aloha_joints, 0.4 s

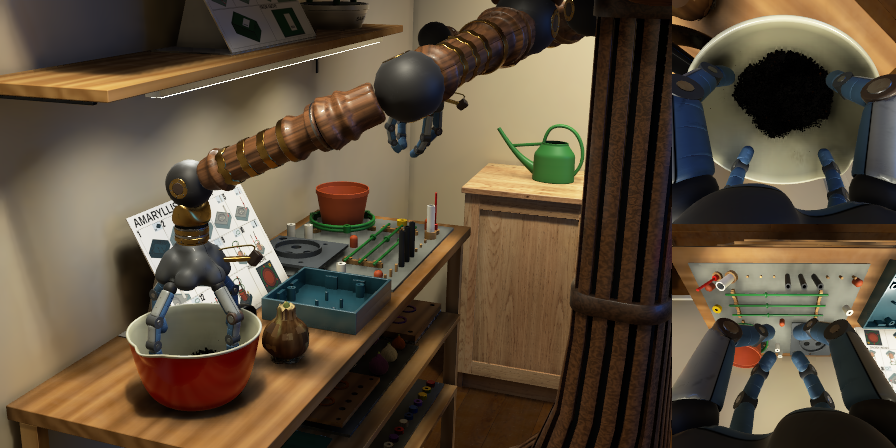R joints 48 73 -95 140 63 -98 36, 492 -112 301, 21 3 -98, 59 80 15, 42, tips 0 -31 179, 31 0 179, 0 30 179, -30 0 179. L joints 91 83 -114 80 87 -64 -14, 476 786 118, 0 0 -100, -100 10 0, 153, tips 0 86 179, 94 -1 177, 1 -87 178, -96 2 177. Torso joints 494. Base. Camera -483 1939 775, 48 -83 -29, -86 -50 0
[1.588, 1.451, -1.998, 1.395, 1.513, -1.125, -0.248, 0.78, 0.000, 0.086, 0.179, 0.094, -0.001, 0.177, 0.001, -0.087, 0.178, -0.096, 0.002, 0.177, 0.843, 1.276, -1.655, 2.437, 1.100, -1.711, 0.626, 0.21, 0.000, -0.031, 0.179, 0.031, 0.000, 0.179, 0.000, 0.030, 0.179, -0.030, 0.000, 0.179, 0.494, 0.000, 0.000, 0.000]

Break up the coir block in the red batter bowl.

[1.606, 1.507, -1.970, 1.446, 1.549, -1.162, -0.438, 0.75, 0.000, 0.083, 0.179, 0.083, 0.000, 0.179, 0.000, -0.083, 0.179, -0.084, 0.000, 0.179, 0.840, 1.275, -1.656, 2.435, 1.099, -1.710, 0.626, 0.22, 0.000, -0.031, 0.179, 0.031, 0.000, 0.179, 0.000, 0.031, 0.179, -0.031, 0.000, 0.179, 0.495, 0.000, 0.000, 0.000]
